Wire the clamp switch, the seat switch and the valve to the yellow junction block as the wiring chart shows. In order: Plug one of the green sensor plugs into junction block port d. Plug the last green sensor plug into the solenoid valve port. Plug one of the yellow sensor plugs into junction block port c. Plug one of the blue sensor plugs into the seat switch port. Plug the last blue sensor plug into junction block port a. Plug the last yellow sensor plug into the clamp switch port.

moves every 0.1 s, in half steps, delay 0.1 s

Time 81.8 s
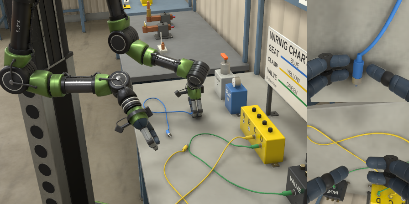C527 R492675526544588483491524597024t500479630i512519630m488520630e380620562 L533708639500600499483501598020t500519629i512482631m488482631e461624656

Lt500495500i500506500m500506500
Lt500495500i500505499m500506499
Lt500495500i500506499m500506499
Lt500497498i500502498m500502498
Lt500491494i500506496m500506496
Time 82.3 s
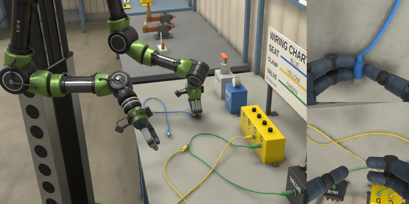C527 R492675526544588483491524597024t500479630i512519630m488520630e380620562 L533708640500600499483501598009t500515630i512488631m488488631e461624656

Lt500486490i500510494m500510494
Lt500485489i500512493m500511493
Lt500486491m500511494
hold
Lt500489493i500511494m500510495
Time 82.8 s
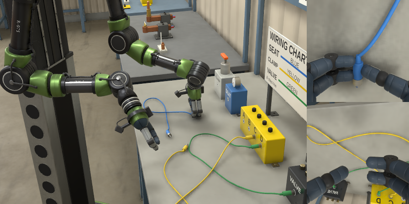C527 R492675526544588483491524597024t500479630i512519630m488520630e380620562 L533708639500600499483501598007t500512627i512488630m488489630e461624656

Lt500492496i500509496m500508497
hold
Lm500508496
Lt500491495
L500486500500500498500
L500462502500500494500
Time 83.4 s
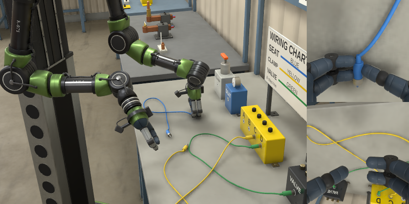C527 R492675526544588483491524597024t500479630i512519630m488520630e380620562 L533708639500600499483501598007t500513628i512488630m488489630e461624656

L506440502494502480500
L514426506488502460500
L540430510476504454500t500490494i500510495
L578444516466504466500t500489493i500511494m500510494
L604466520462508490500t500487492i500512494m500511494
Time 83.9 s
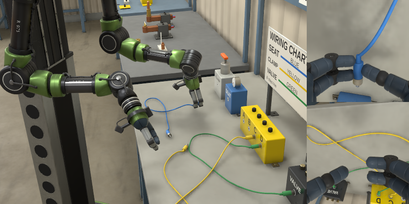C527 R492675526544588483491524597024t500479630i512519630m488520630e380620562 L537696640520598491485512598007t500513628i512488630m488489630e451625661

L608494520464508514500t500491495i500509496m500508496
L590510518470508526500i500509495
L566516512476506530500t500489493i500510494m500509495
L540512508484506522500t500487492i500512493m500511494
hold
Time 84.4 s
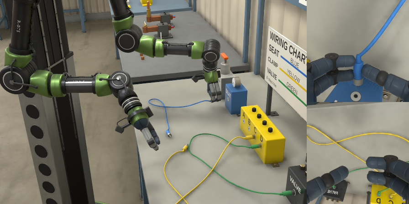C527 R492675526544588483491524597024t500479630i512519630m488520630e380620562 L556696643509594468487533593007t500513628i512488630m488489630e467623658

L502500502t500488493i500511494m500510494
L496498502500500502500t500491495i500509495m500507496
L498498500
hold
L502500500m500508496
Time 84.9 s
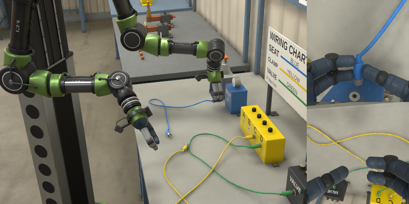C527 R492675526544588483491524597024t500479630i512519630m488520630e380620562 L557696643505594465487535593007t500513628i512488630m488489630e473622658

L508498500500506500500
L516498502500510498500
L522498502500512498500
L522498502
L522498502
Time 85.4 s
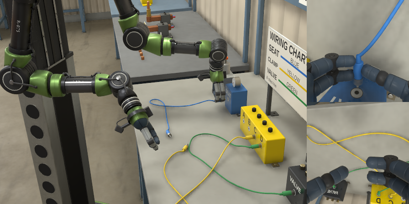C527 R492675526544588483491524597024t500479630i512519630m488520630e380620562 L560696643503594465492535593007t500513628i512488630m488489630e475621658

L520498502
L516498504
L516498504
L518498504t500490494i500510494m500509495
L522498502t500489493i500511493m500510494
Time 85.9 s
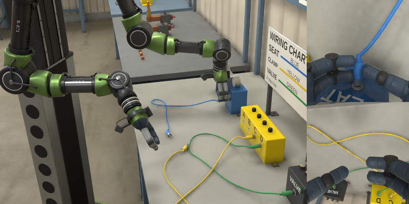C527 R492675526544588483491524597024t500479630i512519630m488520630e380620562 L563696644503594465493535593007t500513628i512488630m488489630e479620658

L522498502t500487492i500512492m500511493
L524498502
Li500512493m500511494
Lt500487491i500512494
hold
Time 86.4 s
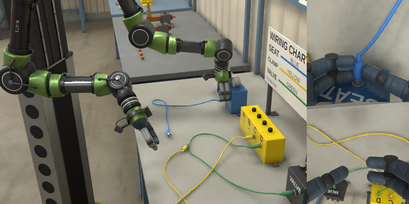C527 R491675526544588483491524597024t500479630i512519630m488520630e380620562 L565696644503594465492535593006t500512628i512488630m488489630e481619657

hold
hold
L510498502
L504498502
L498500500
L494500500
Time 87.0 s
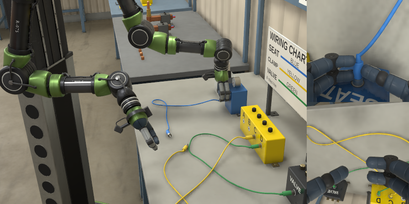C527 R491675526544588483491524597024t500479630i512519630m488520630e380620562 L565696644503594465493535593006t500512627i512488630m488489630e481620658

hold
hold
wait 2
L500500500t500493496i500506497m500506497
L502500502t500500499i500501500m500501500
Lt500501500i500499500m500499500
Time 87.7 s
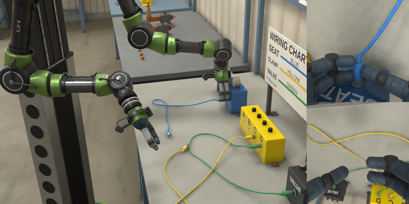C527 R492675526544588483491524597024t500479630i512519630m488520630e380620562 L565696644503594465493535593006t500512627i512488630m488489630e480620658

L502498502t500502500i500497500m500498500
Lt500503500i500496500m500497500
L500494502t500506501i500493500m500493500
L490478506502500498500t500507501m500492500
L474458506504500494500t500504501m500495500
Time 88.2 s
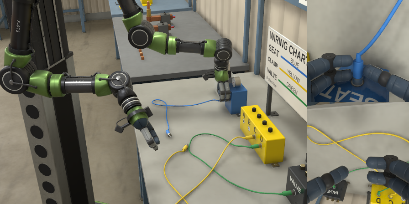C527 R492675526544588483491524597024t500479630i512519630m488520630e380620562 L565696644503594465493535593015t500517628i512484630m488485630e480620658

L436444494514498478500t500502501
L402442476522498458500
L376452454530510442500
L370462438534526434500
L370472426534548440500
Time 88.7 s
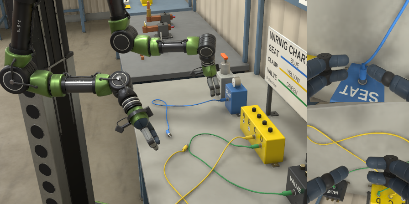C527 R492675527544588483491524597024t500479630i512519630m488520630e380620562 L553687642521595476498525597024t500521629i512480630m488480630e457625660

L372480418530562450500
L372488412524576466500
L368496408520582480500
L368508408516584488500
L370518410514582492500
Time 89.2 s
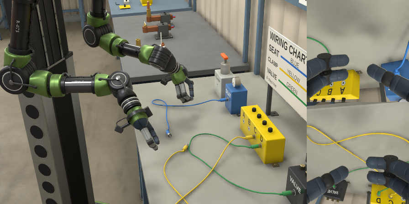C527 R492675526544588483491524597024t500479630i512519630m488520630e380620562 L526683625543588481543499590024t500521629i512480630m488480630e432622678

L382532418510576494500
L398540428508566496500
L418544444506554498500
L436538456504542500500
L460526474502528500500
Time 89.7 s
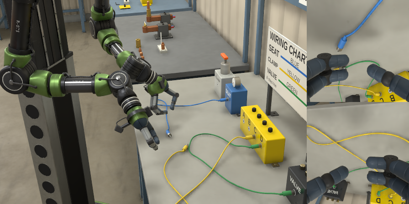C527 R492675526544588483491524597024t500479630i512519630m488520630e380620562 L503688609534589469581489557024t500521629i512480631m488480630e437619692

hold
L492504496
hold
hold
hold
L504506496508504506500
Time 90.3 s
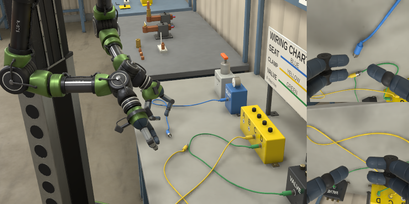C527 R492675526544588483491524597024t500479630i512519630m488520630e380620562 L498692605530589466588488547024t500521629i512480631m488480630e439618694

L508512490518510510500
L514520484526514516500
L516524482530518518500
L516526482532518522500
L516528482532518522500
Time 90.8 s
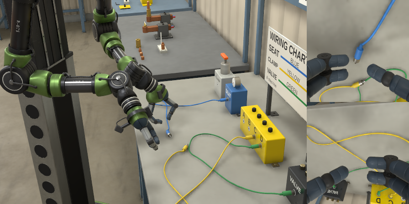C527 R492675526544588483491524597024t500479630i512519630m488520630e380620562 L500695603520595477592490538024t500521629i512480631m488480630e439621687

L516530484530516522500
L514534486526514520500
L510540492522510518500
L504542494516508514500
L502538498512504510500
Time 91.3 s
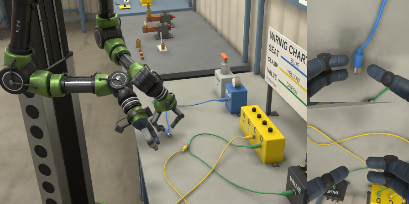C527 R492675526544588483491524597024t500479630i512519630m488520630e380620562 L503703600504600495596498527024t500521629i512480631m488480630e444624673

L500530500508502506500
L500518500
hold
L498502500
Lt500496500i500504500m500504500
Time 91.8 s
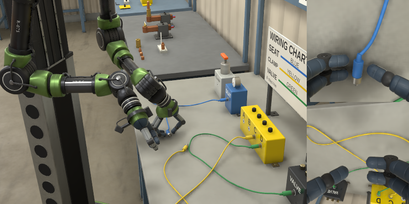C527 R492675526544588483491524597024t500479630i512519630m488520630e380620562 L503708600500600500597500526024t500521629i512480631m488480630e447625668

Li500505500m500505500
Lt500495500i500505500
Lt500495500i500505500m500505500
Lt500495500i500505500m500505500
Lt500495500i500505500m500505500
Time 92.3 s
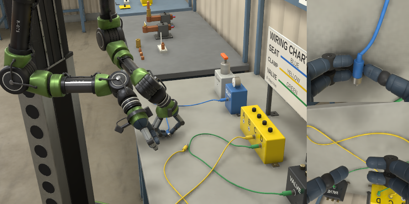C527 R492675526544588483491524597024t500479630i512519630m488520630e380620562 L503708600500600500597500526012t500515629i512486631m488485631e447625668

Lt500499500i500501500m500501500
Lt500494496i500504497m500504497
Lt500489492i500508495m500508495
Lt500485489i500512493m500512493
Li500511494
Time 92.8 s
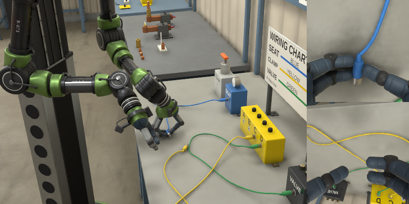C527 R492675526544588483491524597024t500479630i512519630m488520630e380620562 L503708600500600500597500526008t500513628i512487630m488487630e447625668

Lt500487492i500512494
hold
L500488500498498500500t500489494i500511495m500510495
L502466500496496498500t500492496i500509496m500508496
L512448500490488490500
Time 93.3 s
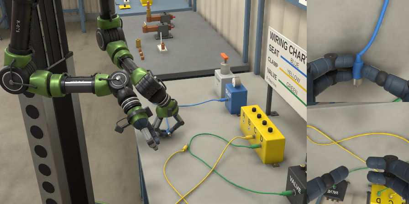C527 R492675526544588483491524597024t500479630i512519630m488520630e380620562 L503707600500600499597500526007t500512627i512487630m488487630e447625668

L524438500478476480500
L540440498466462472500
L554444496456452468500
L568450492454444468500t500490495i500509495m500509496
L582456490452438472500t500489494i500510494m500510495
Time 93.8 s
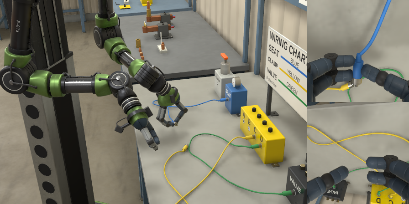C527 R492675526544588483491524597024t500479630i512519630m488520630e380620562 L511695599517597481588493548008t500512628i512488630m488488630e443624673

L596464486456432482500t500488492i500512493m500511494
L608474484462428494500t500487492
L614484482468426506500m500512494
L618492482470424514500
L616500482470428524500
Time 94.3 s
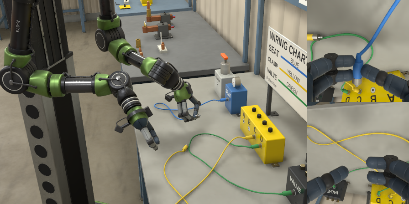C527 R492675526544588483491524597024t500479630i512519630m488520630e380620562 L532689596538587469554506584007t500512628i512488630m488488630e447625666

L612506484468434536500
L602512488468444544500
L594516492468454550500
L582518498470466552500
L570520502474476548500
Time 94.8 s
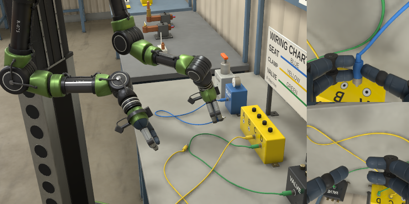C527 R492675526544588483491524597024t500479630i512519630m488520630e380620562 L554692592527589464508535593007t500512628i512488630m488488630e467622648

L556518506478484542500
L544516508484490534500
L530510508488494524500
hold
Lt500491496i500510495m500509495
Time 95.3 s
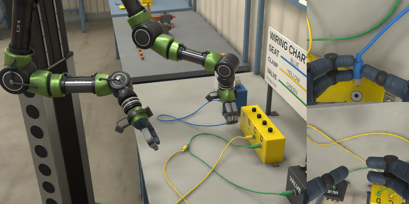C527 R492675526544588483491524597024t500479630i512519630m488520630e380620562 L564696593508588454488547587007t500512628i512488630m488488630e487615642

Lt500492497i500509495m500508496
Lm500508495
Lt500491495
L500500500
L508500502500504500500
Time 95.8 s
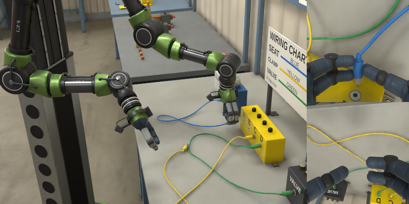C527 R492675526544588483491524597024t500479630i512519630m488520630e380620562 L565696593507588453487547587007t500513629i512488630m488488630e489614642

L514498504500508500500
L520498506500510500500
L522498506
L522498504
L518498504
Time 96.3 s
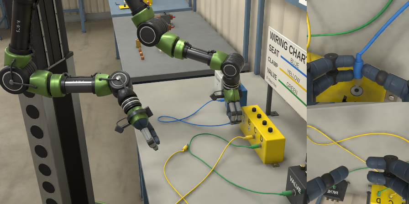C527 R492675526544588483491524597024t500479630i512519630m488520630e380620562 L568696594504588453491547588007t500513629i512488630m488488630e492612641

L518498502
L516498504
L518498504t500490495i500509495
L520496504t500489493i500511494m500509495
L522498504t500487492i500512493m500511494
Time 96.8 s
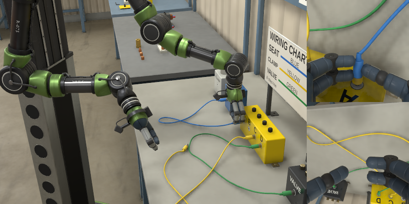C527 R491675526544588483491524597024t500479630i512519630m488520630e380620562 L571696594504588453492547588007t500513629i512488630m488488630e496610640

L522498504
Lt500487492
hold
L514496502t500486490i500511494
hold
hold
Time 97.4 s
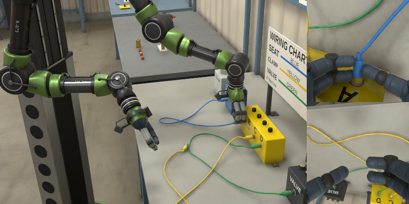C527 R491675526544588483491524597024t500479630i512519630m488520630e380620562 L572696594504588453492547588007t500512628i512488630m488488630e498608639

L508498502
L502500502
L496500502
L492500500
hold
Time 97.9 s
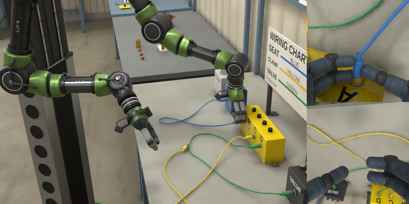C527 R492675526544588483491524597024t500479630i512519630m488520630e380620562 L572696595505588453492547588007t500512628i512488630m488488630e497609640

hold
hold
R502514534496482502500 L498500502t500490494i500509496m500509496
R508530568492460502500 L500500502t500496498i500503499m500503499
R512550606486438504500 Lt500501500i500499500m500499500
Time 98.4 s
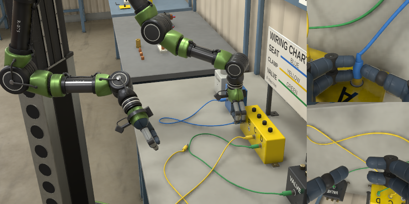C527 R492675527544588483489524596024t500479630i512519630m488520630e380620562 L572696594505588453491547588007t500512628i512488630m488488630e496610640

R516558624484428504500 L500500502t500502500i500498500m500498500
R516562626484428504500 L500498502t500503500i500497500m500497500
R516558616486432502500 L498496504t500504500i500496500m500496500
R512550594490444502500 L492480508500500498500t500506501i500494500m500494500
R508538574492456500500 L478462512502500494500m500496500
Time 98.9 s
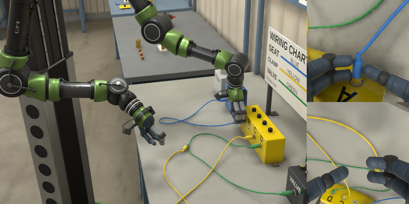C527 R495687550547588494447533578024t500479630i512519630m488520630e378620554 L572696595504588453491547588014t500516628i512485630m488484630e497610640

R504522548496472500500 L446448504510498482500
R500510526 L414442492516498468500t500502501
L394446496524510454500
L392452512530526444500t500505500i500496500m500496500
L406462534534542444500t500513501i500488501m500487501
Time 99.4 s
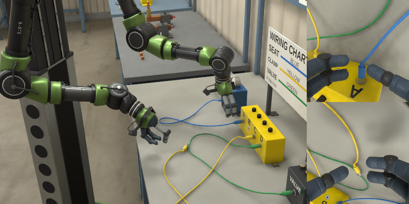C527 R497692560547588501433535565024t500479630i512519630m488520630e380620551 L561687595518590460498541591023t500521629i512480630m488480631e478619645

L420470548536552448500t500504500i500496500m500496500
L428474558538558454500t500509501i500491501m500491501
L430474562540562458500t500513512i500486512m500486512
L430474564540566464500t500517515i500482516m500482515
L432474564538566470500
